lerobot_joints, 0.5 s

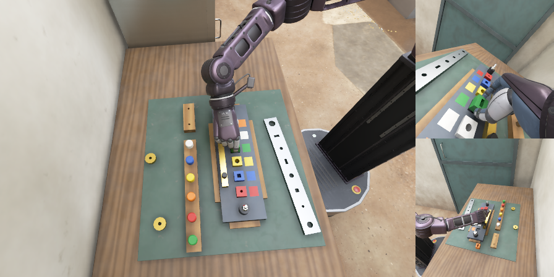R joints 77 28 -93 52 131 -55 -61, 597 -77 59, -10 17 -98, 35 93 12, 12, tips 12 21 104, 13 55 105, 5 37 53, -9 35 48, -18 34 44. Torso joints 698. Base. Camera 755 139 599, -16 -43 -89, -91 41 -3
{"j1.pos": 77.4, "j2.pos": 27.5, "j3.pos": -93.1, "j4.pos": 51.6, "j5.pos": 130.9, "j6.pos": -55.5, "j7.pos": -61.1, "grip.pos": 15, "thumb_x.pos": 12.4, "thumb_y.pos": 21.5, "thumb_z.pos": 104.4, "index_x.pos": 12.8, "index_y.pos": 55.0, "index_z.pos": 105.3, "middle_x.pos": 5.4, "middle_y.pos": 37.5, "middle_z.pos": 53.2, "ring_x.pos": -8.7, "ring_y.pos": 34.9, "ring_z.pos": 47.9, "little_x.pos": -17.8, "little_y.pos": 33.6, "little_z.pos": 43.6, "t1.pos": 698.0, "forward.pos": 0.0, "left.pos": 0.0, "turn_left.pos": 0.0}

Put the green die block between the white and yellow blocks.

{"j1.pos": 78.5, "j2.pos": 27.8, "j3.pos": -95.1, "j4.pos": 54.0, "j5.pos": 127.6, "j6.pos": -53.1, "j7.pos": -58.7, "grip.pos": 0, "thumb_x.pos": 13.4, "thumb_y.pos": 34.2, "thumb_z.pos": 100.9, "index_x.pos": 14.6, "index_y.pos": 42.6, "index_z.pos": 101.7, "middle_x.pos": 5.3, "middle_y.pos": 37.1, "middle_z.pos": 53.5, "ring_x.pos": -8.4, "ring_y.pos": 34.6, "ring_z.pos": 48.3, "little_x.pos": -17.4, "little_y.pos": 33.6, "little_z.pos": 43.6, "t1.pos": 698.1, "forward.pos": 0.0, "left.pos": 0.0, "turn_left.pos": 0.0}
